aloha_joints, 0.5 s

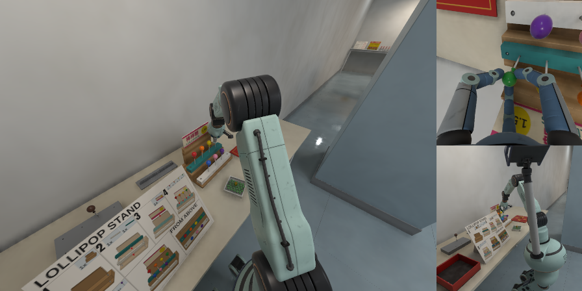R joints 34 26 90 6 29 -104, 513 -367 156, 35 -28 -89, 42 90 -12, 21, tips 0 -19 146, 16 9 146, -17 9 146. Torso joints 232. Base. Camera 32 146 670, 52 -58 -63, -75 -67 0
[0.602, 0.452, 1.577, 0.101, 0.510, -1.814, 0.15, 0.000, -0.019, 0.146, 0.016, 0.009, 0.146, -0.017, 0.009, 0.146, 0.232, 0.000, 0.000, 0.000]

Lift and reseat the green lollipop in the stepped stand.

[0.603, 0.451, 1.583, 0.103, 0.505, -1.816, 0.04, 0.000, -0.009, 0.142, 0.004, 0.003, 0.140, -0.004, 0.003, 0.140, 0.232, 0.000, 0.000, 0.000]
